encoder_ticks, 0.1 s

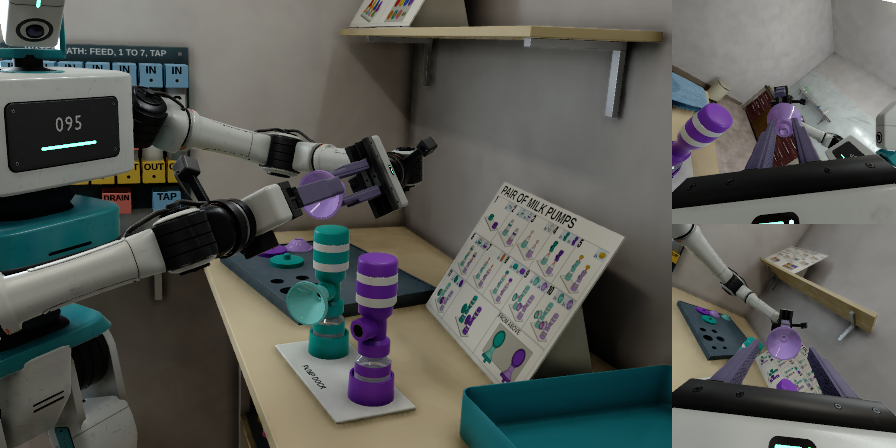R joints 58 26 -57 91 -48 40 -96, 490 114 310, 0 100 0, 86 0 50, 90. L joints 55 60 -52 79 162 -78 -26, 489 198 311, -1 -100 0, -50 0 87, 29. Torso joints 379. Base. Camera 999 -733 529, -46 85 -25, 87 49 3
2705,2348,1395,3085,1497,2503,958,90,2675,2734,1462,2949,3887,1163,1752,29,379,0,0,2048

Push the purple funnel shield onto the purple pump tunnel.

2705,2348,1396,3085,1497,2504,958,90,2670,2735,1466,2953,3883,1166,1751,19,379,0,0,2048
